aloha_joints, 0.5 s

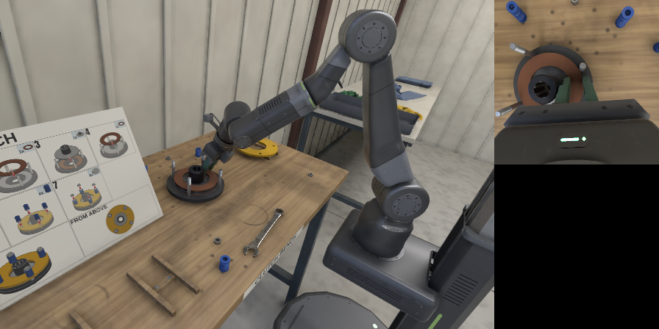R joints -30 37 94 -24 28 -134, 595 192 47, 42 2 -91, 6 -100 0, 24. Torso joints 411. Base. Camera 71 816 536, 45 -75 -49, -81 -57 13
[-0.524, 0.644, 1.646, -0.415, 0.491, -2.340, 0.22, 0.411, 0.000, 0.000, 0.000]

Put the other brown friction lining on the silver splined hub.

[-0.525, 0.647, 1.652, -0.424, 0.483, -2.330, 0.35, 0.411, 0.000, 0.000, 0.000]
